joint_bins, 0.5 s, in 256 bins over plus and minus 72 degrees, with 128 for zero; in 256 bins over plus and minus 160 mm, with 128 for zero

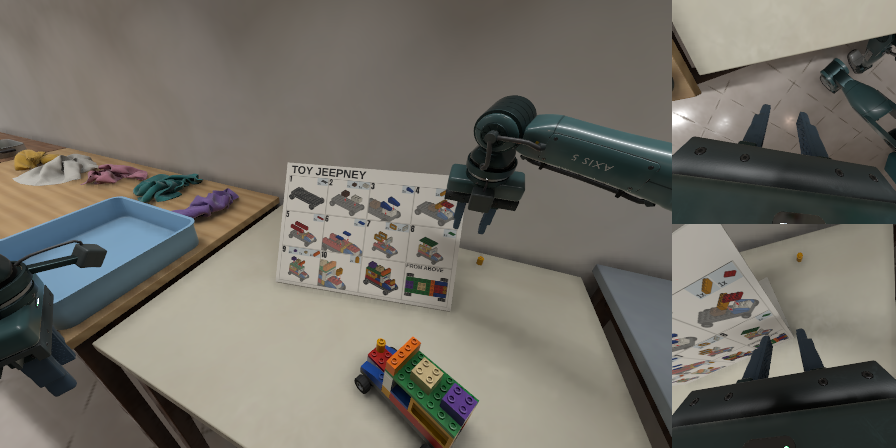R joints 102 51 -90 92 -99 94 69, 544 -306 210, 25 -15 -96, -49 -87 1, 34. L joints 110 80 -102 127 97 -93 -8, 340 326 151, 0 -1 -100, -81 -58 0, 37. Torso joints 292. Base. Camera 118 -7 492, 84 -7 -53, -8 -100 0

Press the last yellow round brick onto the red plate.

123 130 130 94 121 103 75 80 128 128 128 128 128 128 128 87 128 128 128 128
